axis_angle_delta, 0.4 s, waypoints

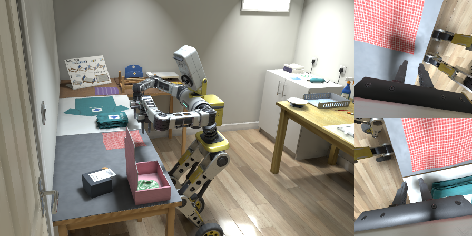R 366 -256 104, -1 0 -100, 100 1 -1, 30. L 363 -6 104, 0 0 -100, -100 -2 0, 29. Base. Camera 765 1812 955, -29 -88 -38, -95 30 4

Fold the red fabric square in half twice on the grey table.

right position: 0.4 1.6 -8.9; rotation: 0.22 -0.98 0.02 1.0
left position: 0.3 -1.3 -8.9; rotation: 0.17 -0.98 0.00 0.9
base: 0.0 0.0 0.0
